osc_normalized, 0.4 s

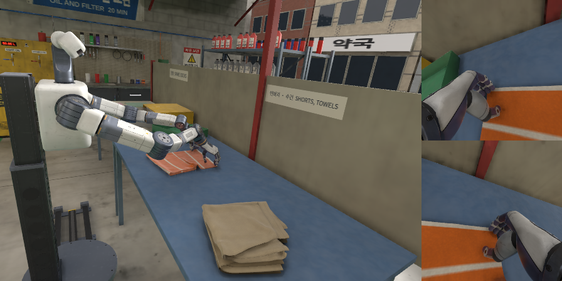R 754 -113 29, 7 14 -99, 89 -46 0, 40, tips 15 19 124, 21 74 125, 4 74 125, -12 75 122, -28 77 109. L 769 117 29, 7 -14 -99, -90 -43 0, 40, tips 15 -20 124, 21 -74 125, 4 -74 125, -13 -75 122, -28 -77 109. Base. Camera 40 -1234 580, 51 81 -30, 86 -51 8

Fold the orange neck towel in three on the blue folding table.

[0.004, 0.000, -0.012, 0.000, 0.000, 0.000, 0.16, 0.000, 0.000, 0.000, 0.000, 0.000, 0.000, 0.000, 0.000, 0.000, 0.000, 0.000, 0.000, 0.000, 0.000, 0.000, 0.005, 0.005, -0.018, -0.001, 0.002, 0.007, 0.18, 0.000, 0.000, 0.000, 0.000, 0.000, 0.000, 0.000, 0.000, 0.000, 0.000, 0.000, 0.000, 0.000, 0.000, 0.000, 0.000, 0.000, 0.000]
